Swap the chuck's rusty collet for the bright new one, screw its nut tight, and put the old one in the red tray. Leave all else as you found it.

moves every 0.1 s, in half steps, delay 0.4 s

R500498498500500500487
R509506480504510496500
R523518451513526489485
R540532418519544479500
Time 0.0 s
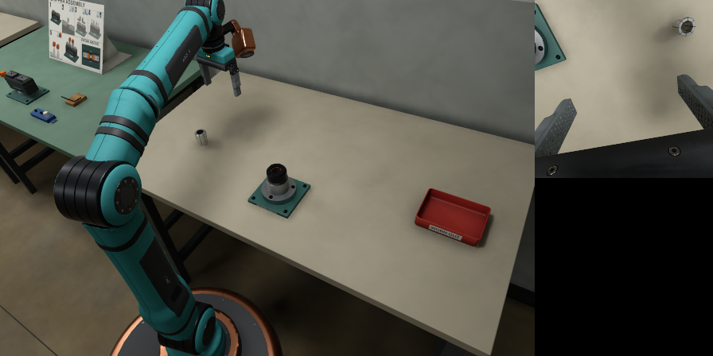C545 R453656499500600500423500563110

R554540391526558471495
R563546377526566465500
R567548371524568461500
R563546373520566461500
R558542381516562463500
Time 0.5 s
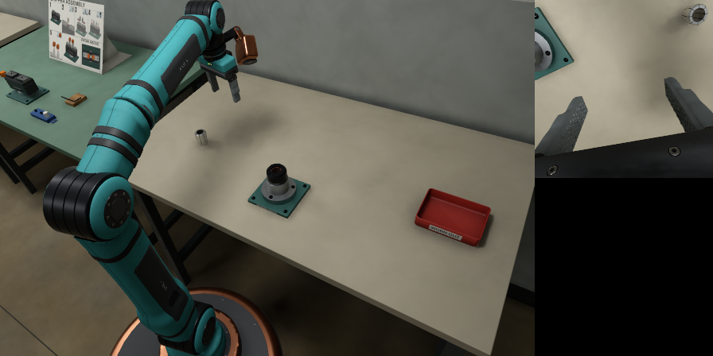C545 R457660489509599507435501576079

R545532406512548471500
R529518441507530480500
hold
hold
hold
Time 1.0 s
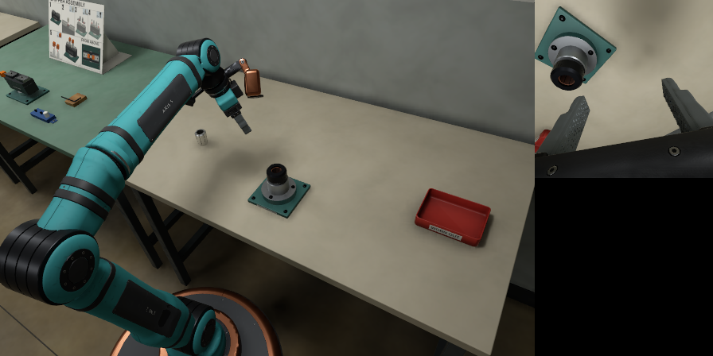C545 R469669467535593510472500596079

hold
hold
hold
R496498496
hold
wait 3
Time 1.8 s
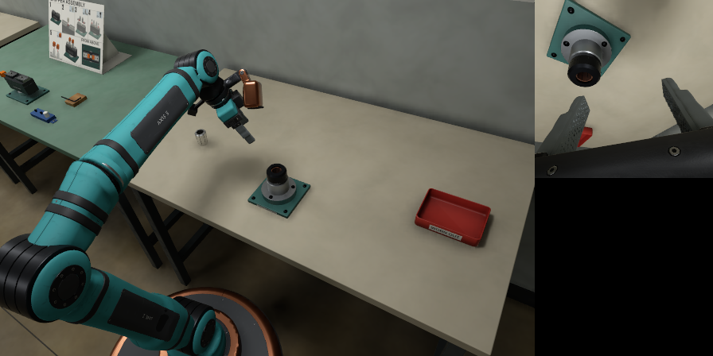C545 R471670463540591509478500598079

R521508477497524512500
R542518458497546522500
R563528441498568534500
R572536434502580538500
R569548436506584540500
R563562443508586540500
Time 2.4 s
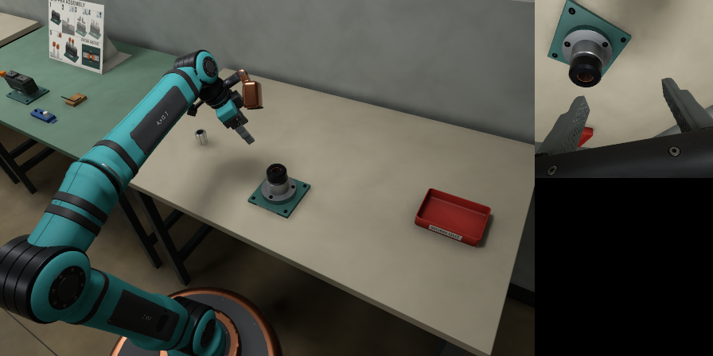C545 R472671462538592507482500598079

R546580456512584537500
R530592472514576533500
R515592483511556523500
R505586490
R500572496
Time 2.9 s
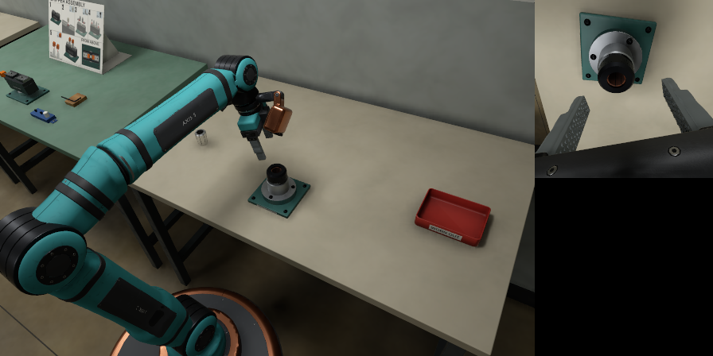C545 R484680451513599496534499594079

R500556498
R498536498
hold
hold
hold
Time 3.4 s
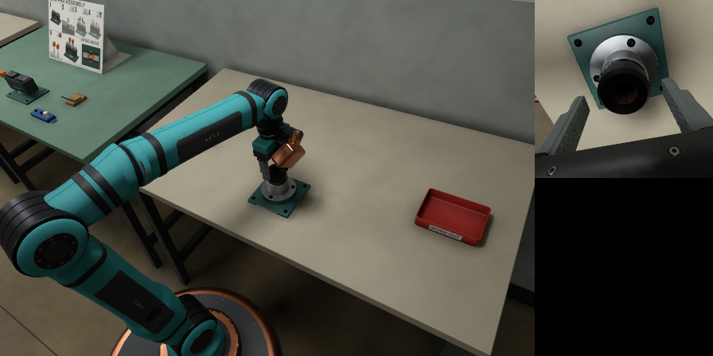C545 R487696448500600500560500580079

hold
R500498500500500500460
R500498500500500500460
R500498500500500500460
R498498498500500500460
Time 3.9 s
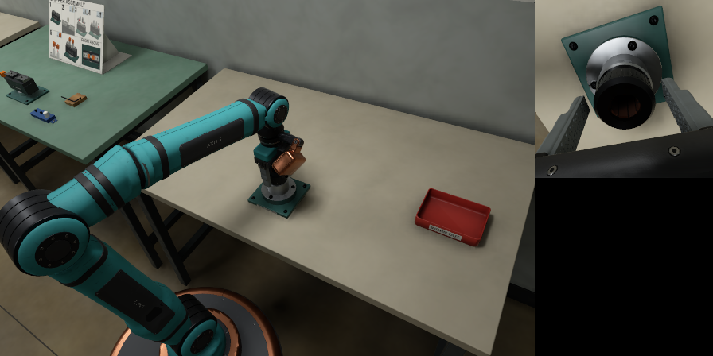C545 R487700448500600500560500580079

R498498498500496500490
R500498498500476500490
R500498498500448500490
R500498498500410500500
R500498498500380500500
R500498498500360500500
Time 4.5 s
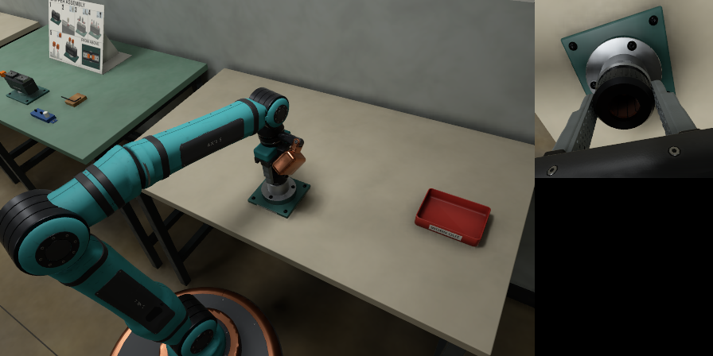C545 R487700448500600500560500580057

R500498498500350500500
R500498500500348500500
R500498500500348500500
R500498500500348500500
R500498498500348500500
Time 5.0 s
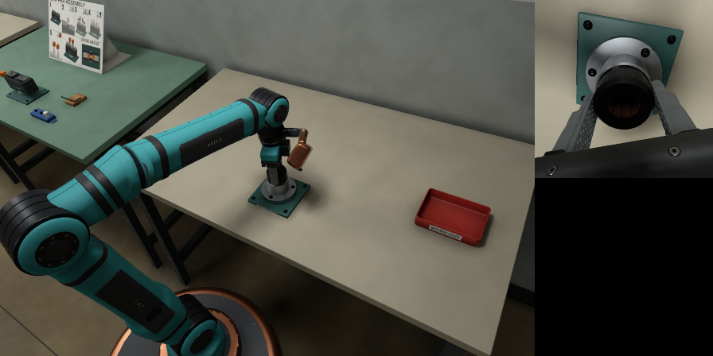C545 R487700448500600500500500600057

R500498498500348500500
R500498498500348500500
R500498498500346500500
R500498498500346500500
R500498500500346500500
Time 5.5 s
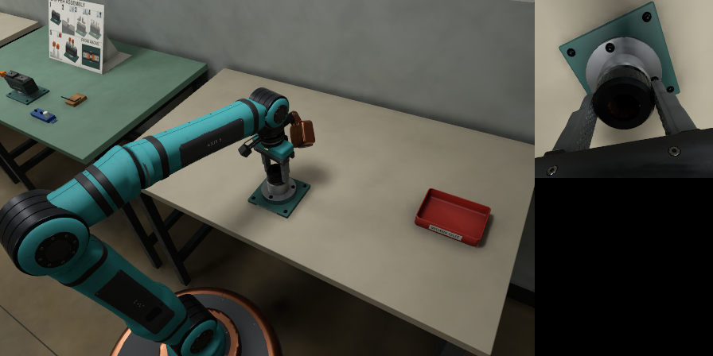C545 R487700448500600500416500554057

R500498500500348500500
R500498500500348500500
R500498500500348500500
R500498498500348500500
R500498498500348500500
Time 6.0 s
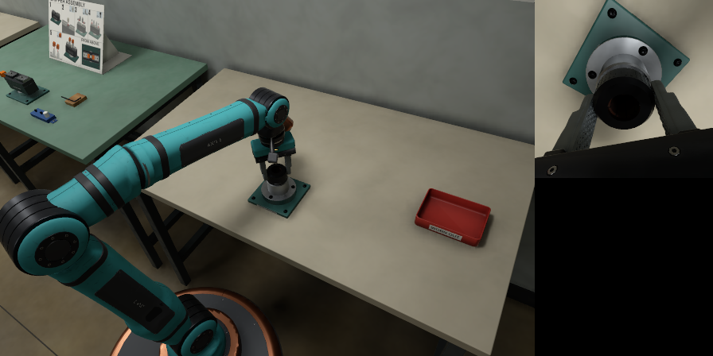C545 R487700448500600500410500457057

R500498498500348500500
R500498498500352500500
R500498498500378500500
R500498498500412500511
R500498498500448500500
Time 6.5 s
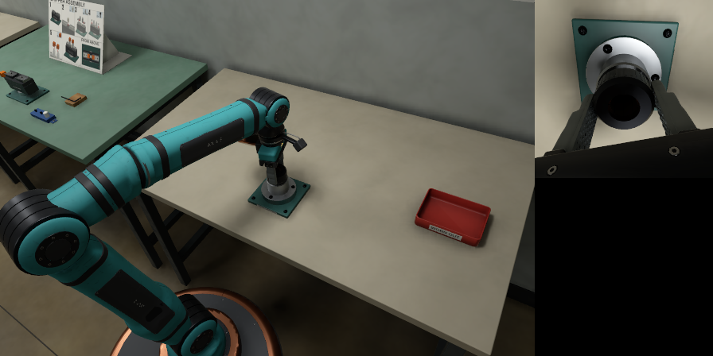C545 R487700448500600500488500401057

hold
R498498500
hold
hold
hold
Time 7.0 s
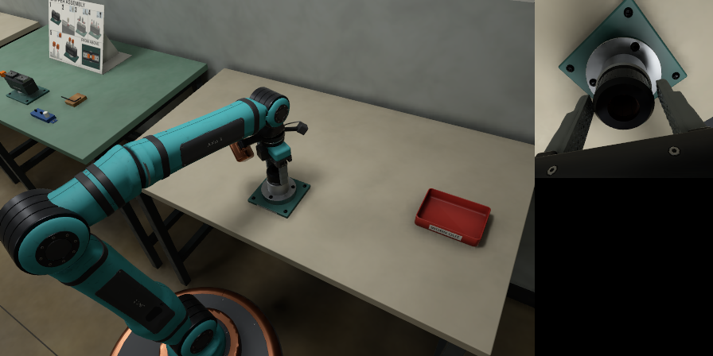C545 R487700448500600500552500415068

R498498498500546500500
R498498498500592500500
R498498498500630500500
R498498498500646498500
R498498498500652498500
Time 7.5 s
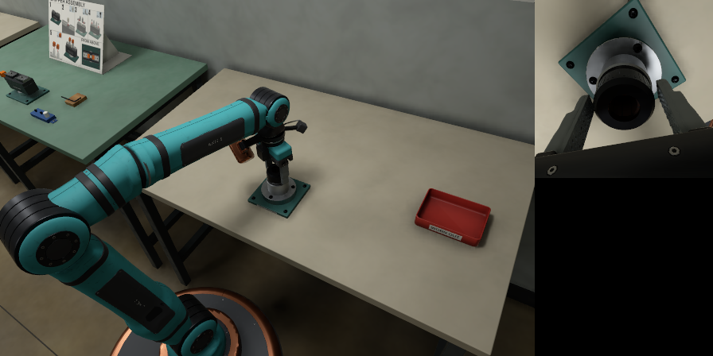C545 R487700448500600500552500414068

R498498498500654498500
R500498498502656500500
R500498500502656500500
R500498500502654500500
R498498500500654500500
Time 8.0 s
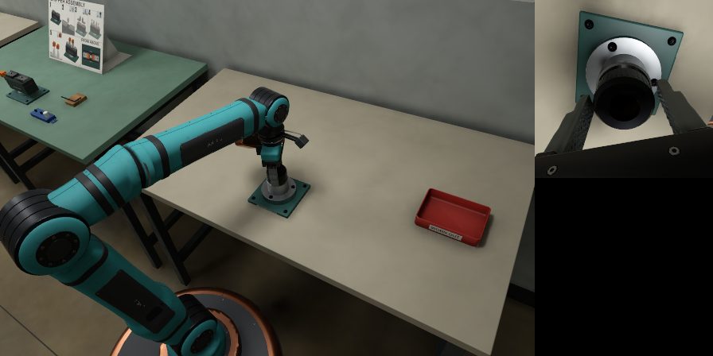C545 R487700448500600499463500407068

R498498498500654500500
R498498498500654500500
R498498498500656498500
R498498498500656498500
R498498498500656498500
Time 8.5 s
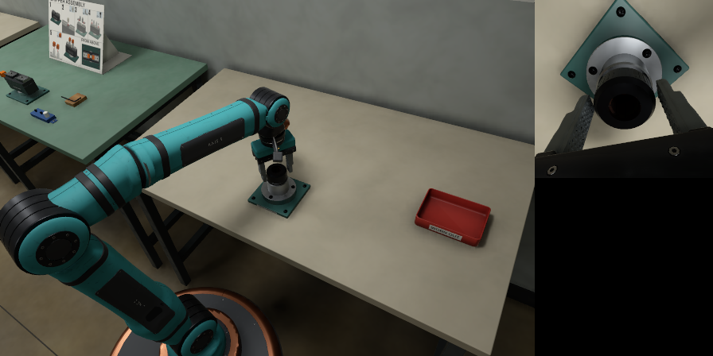C545 R487700448500600500401500483068

R498498500500654500500
R498498500500654500500
R500498500500654500500
R500498498500654500500
R500498498500654500500
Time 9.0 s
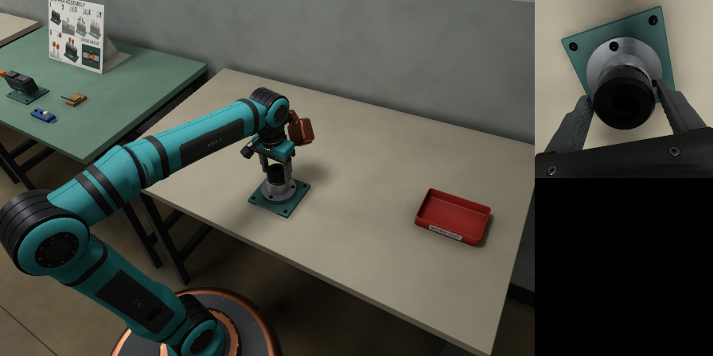C545 R487700448500600500435500576068

R498498498500654500500
R498498500500656500500
R498498500500656500500
R498498500500656500500
R498498498500654502500
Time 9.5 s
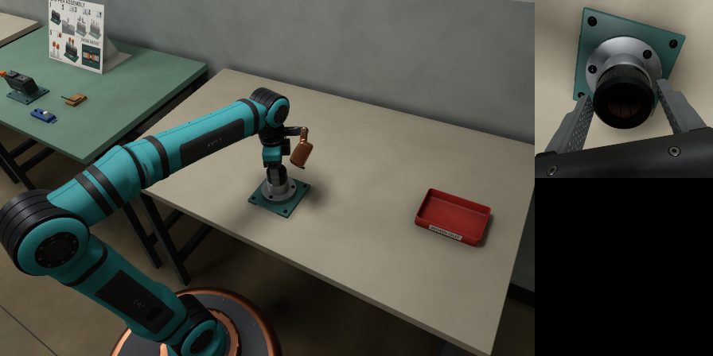C545 R487700448500600500530500595068

R498498498500654502500
R500498498500654502500
R500498500500650500500
R500498500500622500500
R498498498500588500500
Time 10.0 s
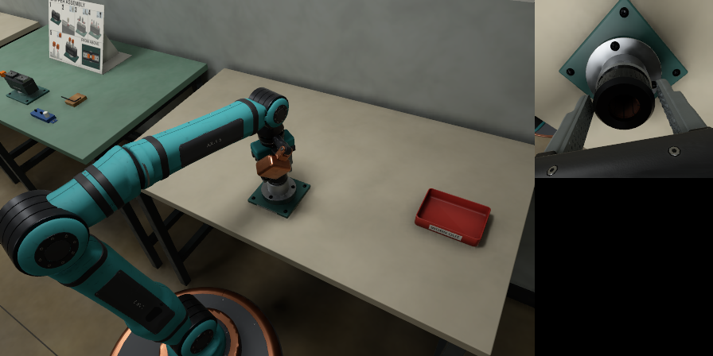C545 R487700448500600500597500523068

R498498498500552500500
hold
hold
R498498498500502500460
R498498498500500500460
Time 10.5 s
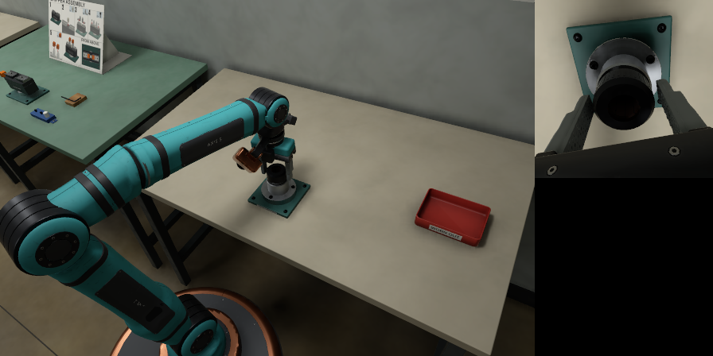C545 R487700448500600500586500450068

R498498498500500500460
R500498498500500500490
R500498498500500500490
R500498498500500500490
hold
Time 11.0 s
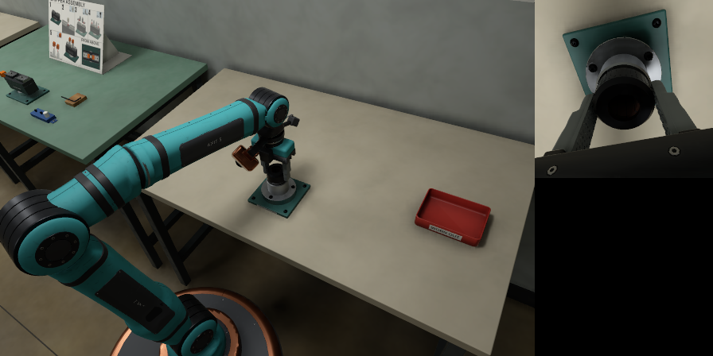C545 R487700448500600500584500446057

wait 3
R498498498500454500500
R500496498500408500500
R500496498500368500500
R500496498500354500500
R500496498500348500500
R500496498500346500500
R500496498500346500500
R500496498500346500500
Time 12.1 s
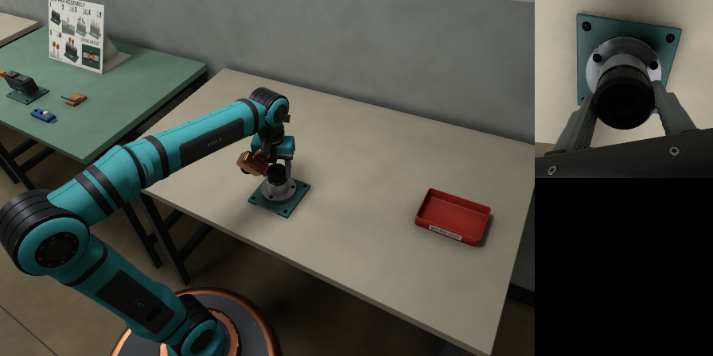C545 R487700448500600500600500497057

R500496498500346500500
R500496498500344500500
R500496498500344500500
R500496498500344500500
R500496498500346500500
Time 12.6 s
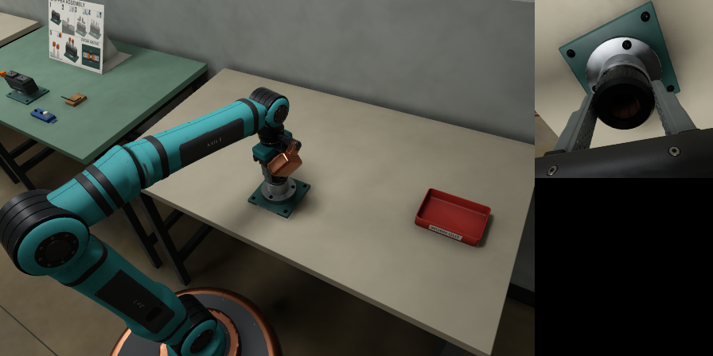C545 R487700448500600500555500584057

R500496498500346500500
R500496498500346500500
R500496498500344500500
R500496498500344500500
R500496498500344500500
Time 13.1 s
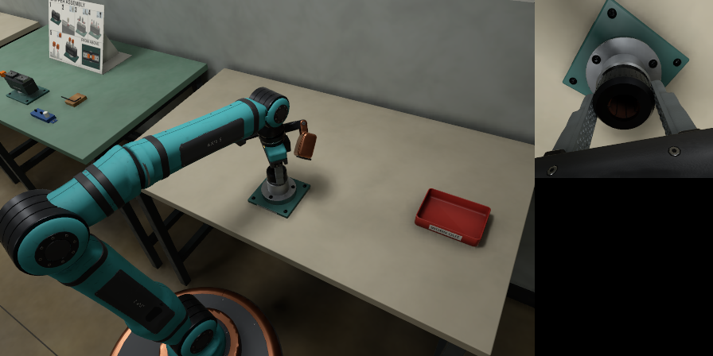C545 R487700448500600500457500590057

R500496498500346500500
R500496498500346500500
R500496498500346500500
R500496498500344500500
R500496498500344500500
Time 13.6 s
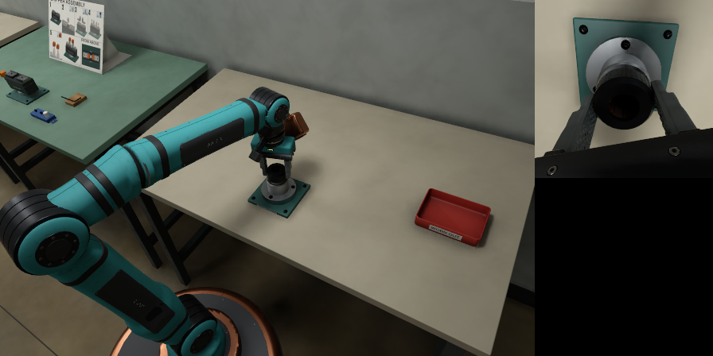C545 R487700448500600500400500510057

R500496498500344500500
R500496498500346500500
R500496498500346500500
R500496498500346500500
R500496498500350500500
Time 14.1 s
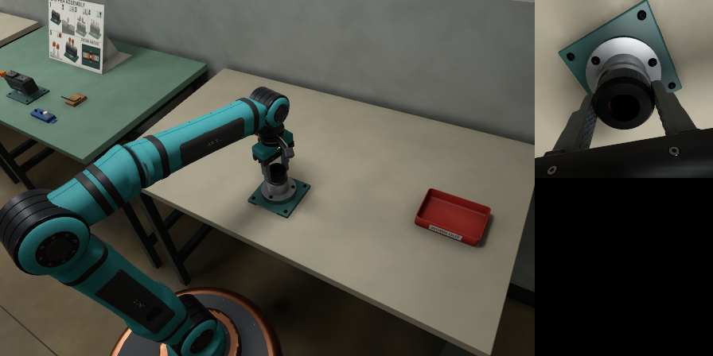C545 R487699448500600500440500420057

R500496498500378500500
R500498498500410500511
R500498498500448500500
R498498500
R498498500
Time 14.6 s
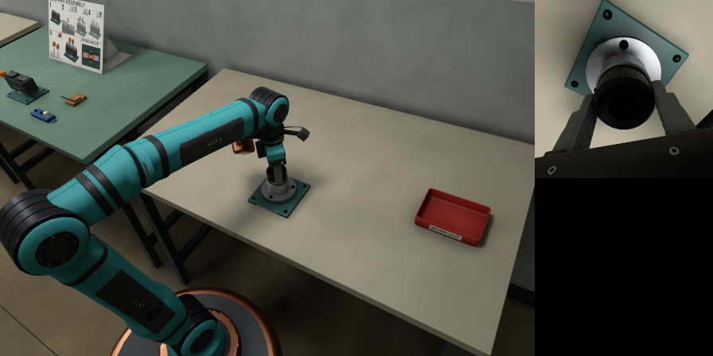C545 R487699448500600500534500406057

hold
hold
hold
R498498498500546500500
R498498498500592500500
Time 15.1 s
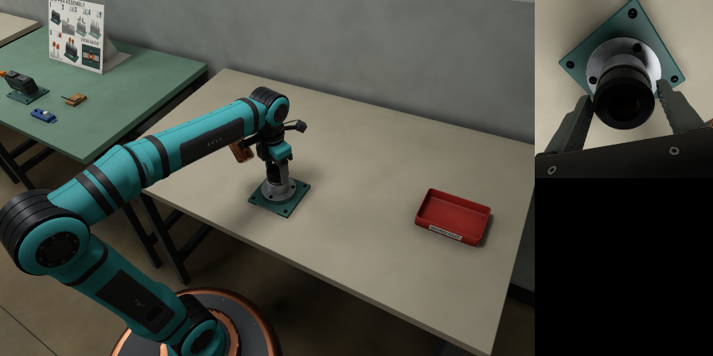C545 R487699448500600500554500416068

R498498498500630500500
R498498498502646500500
R498498498502652500500
R498498498502654500500
R498498500500656500500
R500498500500654500500
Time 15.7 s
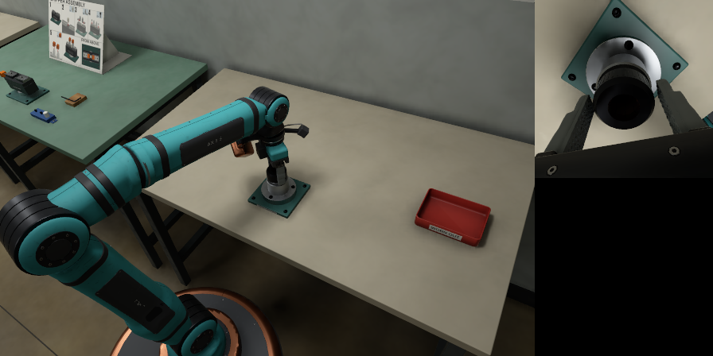C545 R487699448500600499513499401068

R500498500500654500500
R500498498500654498500
R498498498500656498500
R498498498500656498500
R498498498500656500500
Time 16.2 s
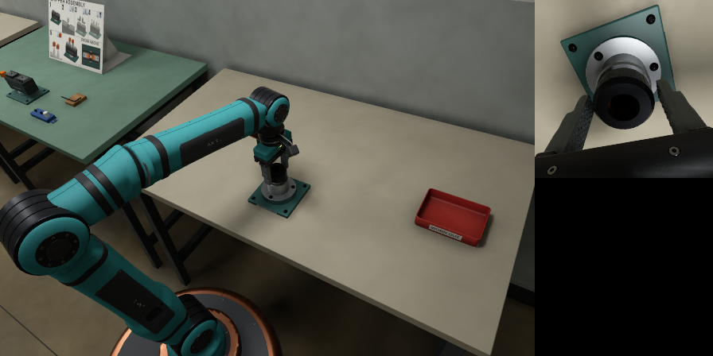C545 R487699448500600500422500437068

R498498498500654500500
R498498500500654500500
R498498500500654500500
R498498500500654498500
R498498498500654500500
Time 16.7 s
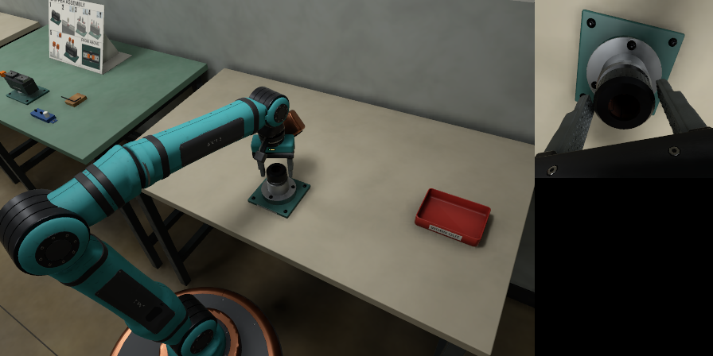C545 R487699448500600500406500534068

R498498498500654500500
R500498498500656500500
R500498500500656500500
R500498500498656500500
R498498500500654500500
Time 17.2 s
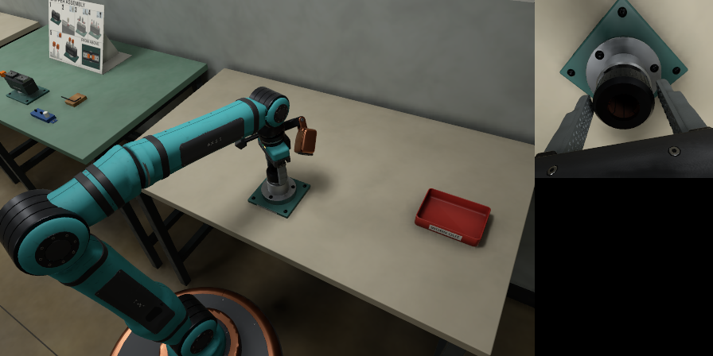C545 R487699448500600500480500598068

R498498498500654500500
R498498498500654500500
R498498498500654500500
R500498500500654502500
R500498500500650502500
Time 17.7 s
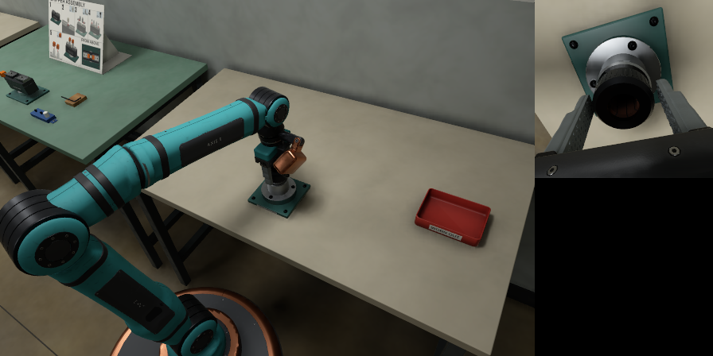C545 R487699448500600500573500568068

R500498498500624502500
R498498498500590500500
R498498498500552500500
hold
hold
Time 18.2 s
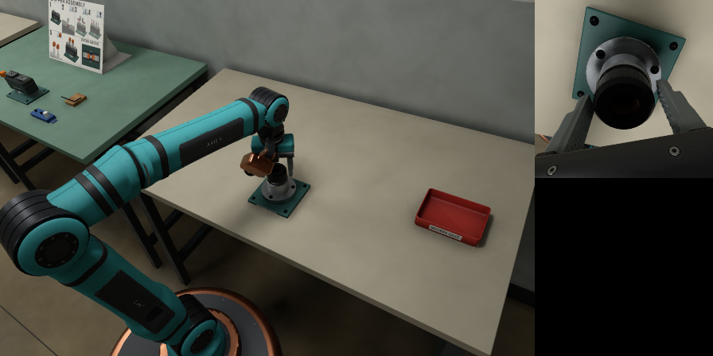C545 R487699448500600500597500474068

R498498498500502500460
R498498498500500500460
R498498498500500500460
R498498498500500500490
R498498498500500500490
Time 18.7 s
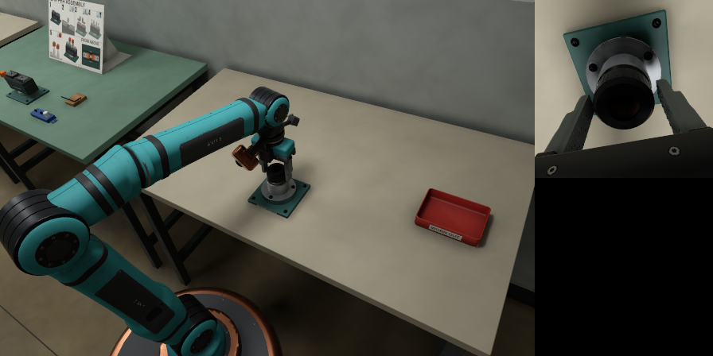C545 R487699448500600500584500446068

R498498498500500500490
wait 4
R498498498500454500500
R498498498500408500500
R498498498500368500500
R500498498500352500500
R500498498500346500500
R500498498500346500500
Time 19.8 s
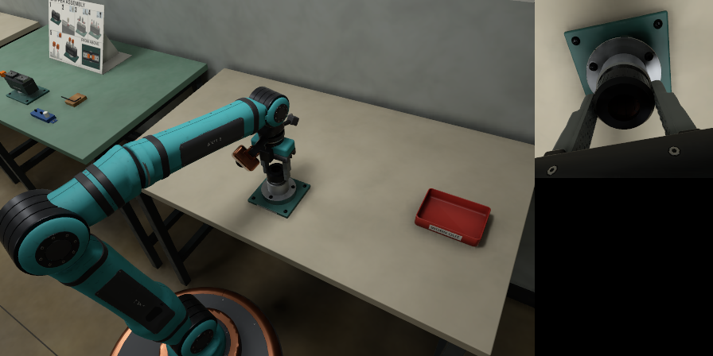C545 R487699448500600500592500460057

R498498498500346500500
R498498498500346500500
R498498498500344500500
R498498498500344500500
R500498498500344500500
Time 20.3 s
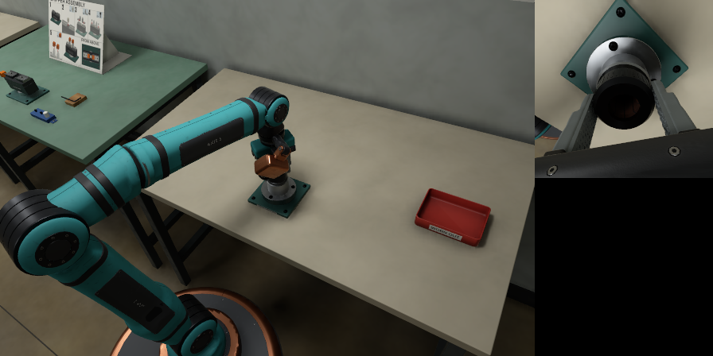C545 R487699448500600500583500555057

R500498498500346500500
R500498498500346500500
R500498498500346500500
R500498498500346500500
R500498498500344500500
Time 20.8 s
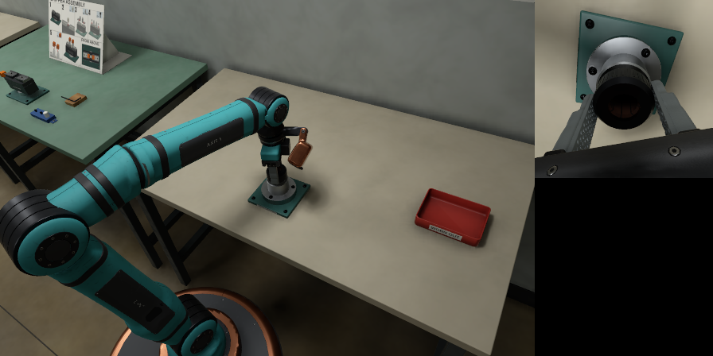C545 R487699448500600500496500600057

R500498498500344500500
R500498498500344500500
R500498498500346500500
R498498498500346500500
R498498498500346500500
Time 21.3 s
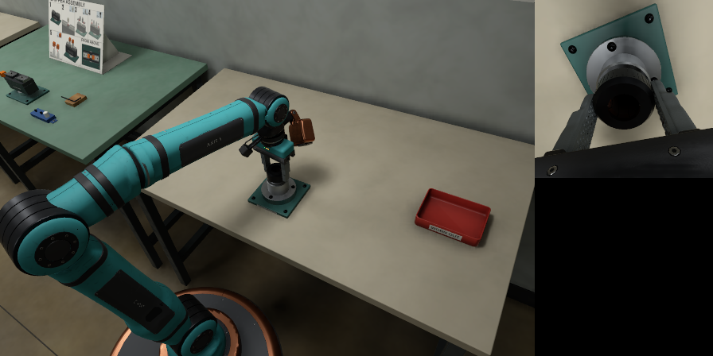C545 R487699448500600500413500549057

R498498498500344500500
R500498498500344500500
R500498498500344500500
R500498498500346500500
R500498498500346500500
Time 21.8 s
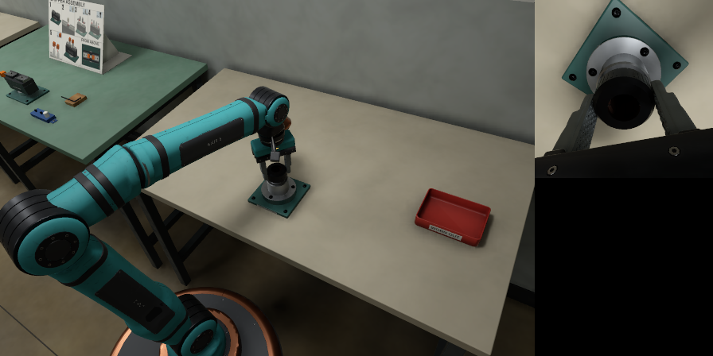C545 R487699448500600500413500451057

R498498498500346500500
R498498498500350500500
R498498498500378500500
R498498498500410500511
R498498498500448500500
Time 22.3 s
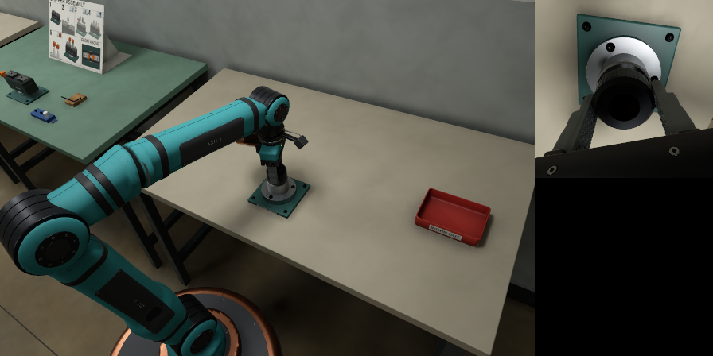C545 R487699448500600500497500400057

hold
R500498500
hold
hold
hold
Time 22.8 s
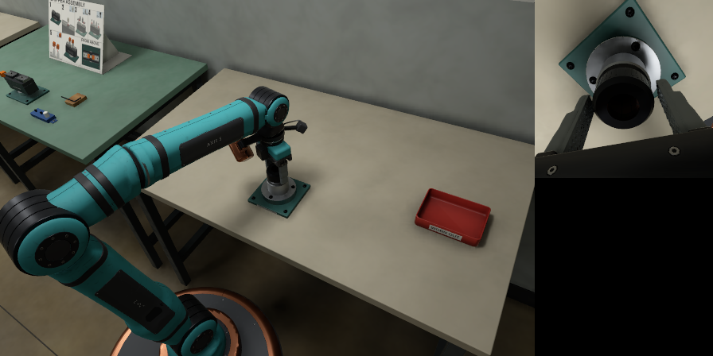C545 R487699448500600500554500416068

hold
R498498498500542500500
R498498498500584500500
R498498498500622500500
R498498498500638500500
R498498500500642500500
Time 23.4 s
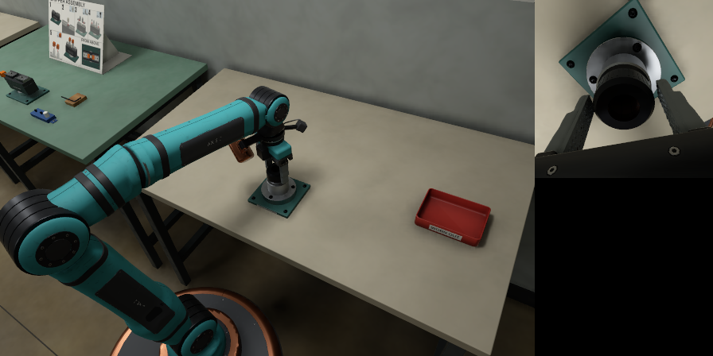C545 R487699448500600500554500416068

R500498500500644498500
R500498500500644498500
R500498498500644498500
R498498498502644500500
R498498498502644500500
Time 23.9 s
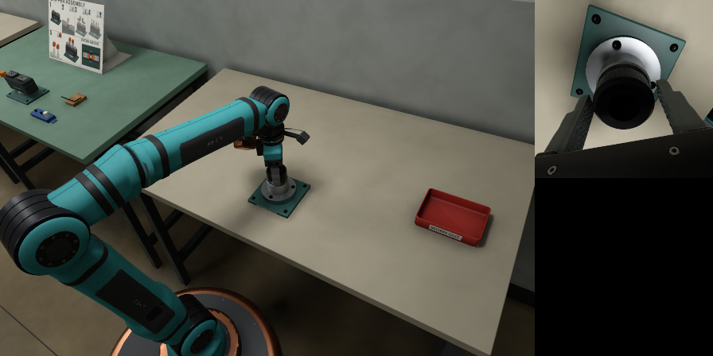C545 R487699448500600499479499402068

R498498498502644500500
R498498498500644498500
R498498498500646498500
R498498498500646500500
R498498500500644500500
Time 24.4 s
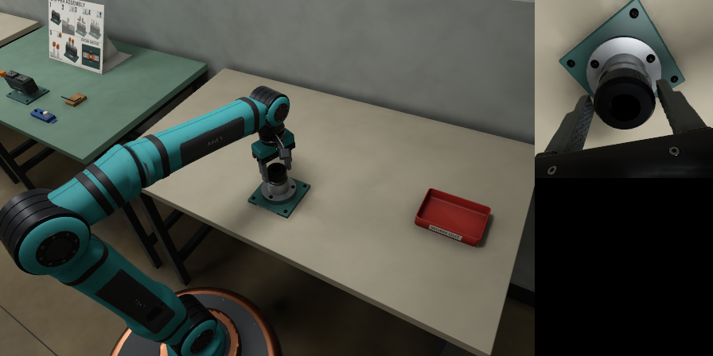C545 R487699448500600500408500461068

R498498500500644500500
R498498500500644500500
R498498498500644500500
R500498498500644500500
R500498498498640500500
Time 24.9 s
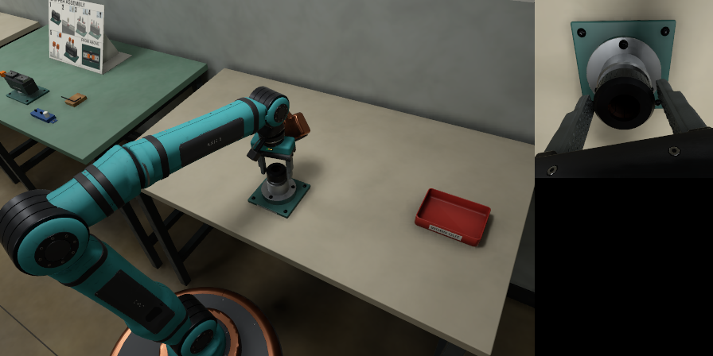C545 R487699448500600500415500553068

R500498500498616500500
R498498500498584500500
R498498500500550500500
hold
hold
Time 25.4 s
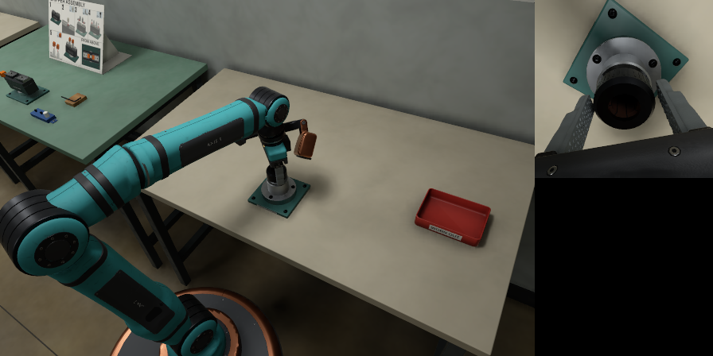C545 R487699448500600500494500600068

R498498498500502500460
R498498498500500500460
R498498498500500500460
R498498498500500500490
R498498498500500500490
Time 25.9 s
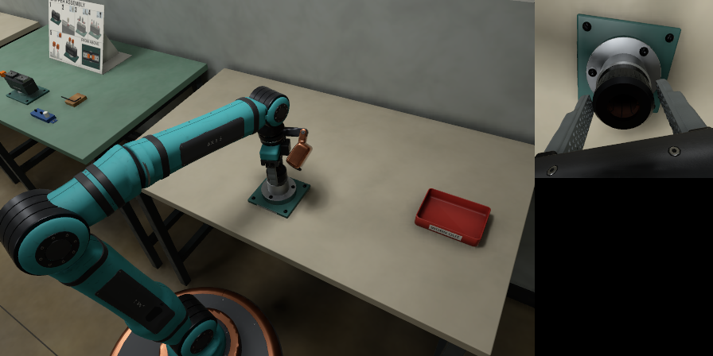C545 R487699448500600500523500597064

R498498498500500500490
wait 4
R498496498500454500500
R498496498500408500500
R498496498500370500500
R498496498500354500500
R498494498500348500500
R498494498500346500500
R498494498500344500500
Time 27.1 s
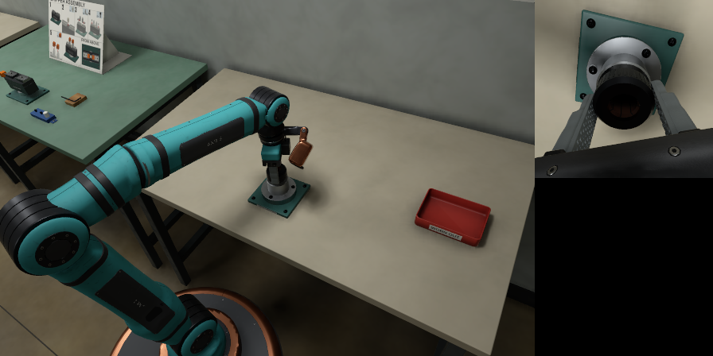C545 R487699448500600500498500600057

R498494498500344500500
R498494498500344500500
R498494498500346500500
R500494498500346500500
R500494498500346500500
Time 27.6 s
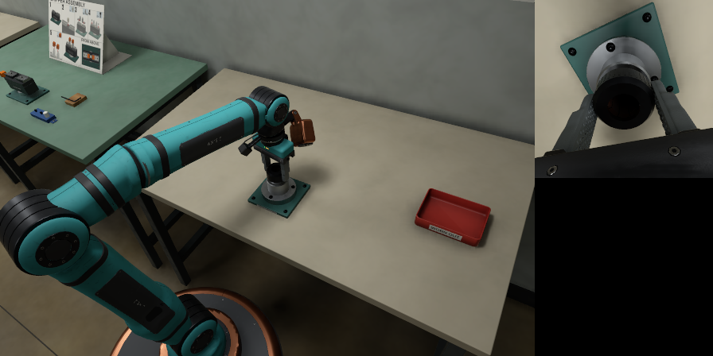C545 R487699448500600500415500552057

R500494498500346500500
R498494498500346500500
R498492498500346500500
R498492498500350500500
R498492498500368500500
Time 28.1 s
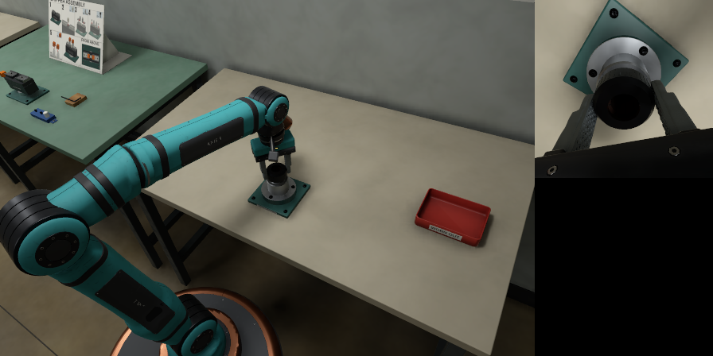C545 R487699448500600500411500454057

R500492498500394500500
R500492498500432500500
hold
hold
hold
